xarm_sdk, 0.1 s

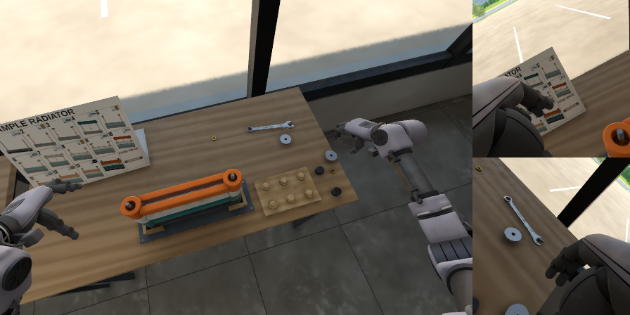R 495 -519 143, 0 0 -100, 97 26 0, 60, tips 15 9 124, 24 84 125, 5 84 125, -11 40 66, -27 37 60. L 450 311 336, 0 -20 -98, -100 0 0, 96, tips 15 12 123, 26 -105 124, 5 -106 125, -16 -106 122, -40 -102 103. Base. Head -17 64. Camera 219 -18 874, 42 -13 -90, -30 -96 0
right.set_servo_cartesian([495.2, -518.6, 142.8, -179.9, 0.1, 104.8])
right.set_gripper_position(533)
right.move_thumb(15.0, 9.3, 124.2)
right.move_index(23.9, 84.5, 125.3)
right.move_middle(5.0, 84.4, 125.3)
right.move_ring(-11.3, 40.2, 65.7)
right.move_little(-26.9, 37.0, 59.8)
left.set_servo_cartesian([450.0, 310.5, 335.8, -179.9, -11.3, -89.9])
left.set_gripper_position(850)
left.move_thumb(15.0, 12.0, 123.1)
left.move_index(25.9, -105.4, 124.4)
left.move_middle(5.0, -106.2, 125.3)
left.move_ring(-16.1, -106.3, 121.7)
left.move_little(-39.7, -102.0, 103.2)
base.move(0.0, 0.0, 0.0)
head.move(-17.2, 64.2)

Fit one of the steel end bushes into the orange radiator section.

right.set_servo_cartesian([481.9, -512.3, 94.0, -179.9, 0.1, 104.5])
right.set_gripper_position(536)
right.move_thumb(15.0, 9.2, 124.2)
right.move_index(24.0, 84.8, 125.3)
right.move_middle(5.0, 84.7, 125.3)
right.move_ring(-11.5, 40.0, 65.6)
right.move_little(-27.1, 36.9, 59.8)
left.set_servo_cartesian([449.8, 310.7, 335.7, -179.9, -11.4, -89.9])
base.move(0.1, 0.0, 0.0)
head.move(-17.1, 64.2)
